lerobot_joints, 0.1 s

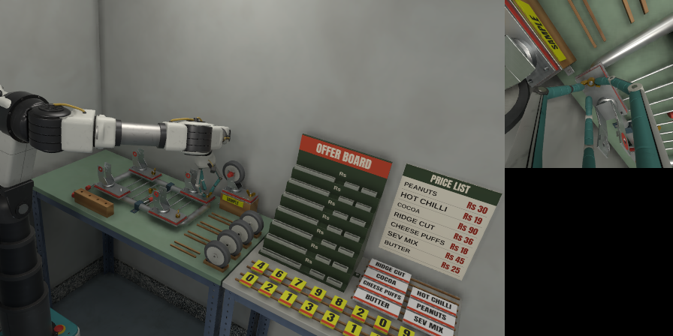R joints 86 46 -107 69 -91 59 88, 673 -296 67, 22 1 -98, -46 88 -10, 29, tips 0 -17 199, 26 5 201, -16 9 200. Torso joints 421. Base. Camera -636 -1120 981, 81 39 -45, 49 -86 13
{"j1.pos": 86.3, "j2.pos": 45.9, "j3.pos": -106.8, "j4.pos": 69.3, "j5.pos": -91.3, "j6.pos": 58.5, "j7.pos": 87.5, "grip.pos": 17, "thumb_x.pos": 0.0, "thumb_y.pos": -17.1, "thumb_z.pos": 199.0, "index_x.pos": 26.2, "index_y.pos": 5.3, "index_z.pos": 200.6, "middle_x.pos": -16.4, "middle_y.pos": 9.4, "middle_z.pos": 199.6, "t1.pos": 420.6, "forward.pos": 0.0, "left.pos": 0.0, "turn_left.pos": 0.0}

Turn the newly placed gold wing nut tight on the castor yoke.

{"j1.pos": 86.2, "j2.pos": 46.5, "j3.pos": -107.1, "j4.pos": 69.9, "j5.pos": -91.4, "j6.pos": 58.7, "j7.pos": 89.0, "grip.pos": 15, "thumb_x.pos": 0.0, "thumb_y.pos": -25.0, "thumb_z.pos": 200.0, "index_x.pos": -9.3, "index_y.pos": 12.8, "index_z.pos": 191.6, "middle_x.pos": -16.0, "middle_y.pos": 9.8, "middle_z.pos": 199.8, "t1.pos": 420.6, "forward.pos": -0.1, "left.pos": 0.1, "turn_left.pos": 0.0}
